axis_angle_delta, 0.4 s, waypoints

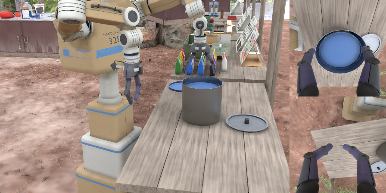R 344 -316 250, 0 0 -100, -8 100 0, 27, tips 0 -22 146, 0 21 146. L 432 182 231, 1 2 -100, 94 34 2, 126, tips 0 73 146, 0 -72 147. Base. Camera 979 -1339 722, -46 81 -36, 87 48 -3

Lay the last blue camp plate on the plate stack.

right position: 0.0 0.1 0.1; gripper: 2.7; thumb: 0.0 0.0 0.0; index: 0.0 -0.1 0.0
left position: -8.8 12.8 -0.9; rotation: -0.51 0.85 0.12 0.7; thumb: 0.0 0.0 0.0; index: 0.0 0.0 0.0
base: 0.0 0.0 0.0
